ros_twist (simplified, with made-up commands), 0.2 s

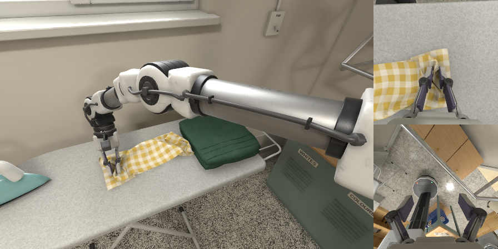R 564 -247 1330, 0 0 -100, 0 -100 0, 96. L 185 805 902, -32 -27 -91, -64 77 0, 14. Camera -125 451 1461, 72 24 -64, 35 -94 4

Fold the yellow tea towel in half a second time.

right_twist: {linear: {x: 0.000, y: 0.000, z: 0.000}, angular: {x: 0.00, y: 0.00, z: 0.00}}
right_gripper: {position: 0.096}
left_twist: {linear: {x: 0.000, y: 0.001, z: 0.002}, angular: {x: 0.00, y: 0.00, z: 0.00}}
left_gripper: {position: 0.008}
